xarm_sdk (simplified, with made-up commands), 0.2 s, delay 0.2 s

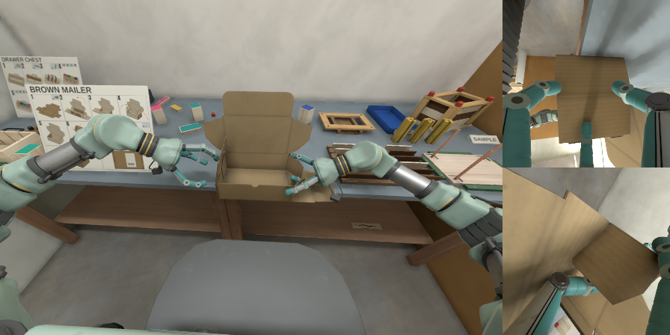R 489 -115 17, 1 84 -54, -1 54 84, 130, tips 0 19 127, 79 54 139, -90 51 133. L 464 160 100, 19 -75 -64, 81 48 -33, 79, tips 0 48 147, 41 -24 147, -42 -23 146. Base. Head 3 45. Camera 104 4 465, 71 4 -71, 5 -100 0
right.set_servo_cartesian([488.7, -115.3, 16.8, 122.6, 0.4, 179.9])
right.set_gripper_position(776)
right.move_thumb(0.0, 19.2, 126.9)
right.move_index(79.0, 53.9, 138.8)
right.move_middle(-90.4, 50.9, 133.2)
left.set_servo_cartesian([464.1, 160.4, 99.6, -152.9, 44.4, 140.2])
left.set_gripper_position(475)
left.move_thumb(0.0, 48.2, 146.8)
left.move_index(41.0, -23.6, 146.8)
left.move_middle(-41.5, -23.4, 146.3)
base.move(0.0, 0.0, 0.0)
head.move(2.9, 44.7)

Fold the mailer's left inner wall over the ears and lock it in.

right.set_servo_cartesian([487.4, -113.4, 6.4, 122.6, -0.1, 179.8])
right.set_gripper_position(689)
right.move_thumb(0.0, 13.7, 131.2)
right.move_index(72.6, 52.6, 142.1)
right.move_middle(-84.1, 48.8, 137.8)
left.set_servo_cartesian([480.4, 128.9, 88.1, -190.8, 38.8, 109.2])
left.set_gripper_position(483)
left.move_thumb(0.0, 48.0, 146.8)
left.move_index(41.3, -23.7, 146.8)
left.move_middle(-42.4, -25.3, 147.3)
base.move(0.0, -0.1, 0.0)
head.move(2.8, 44.8)
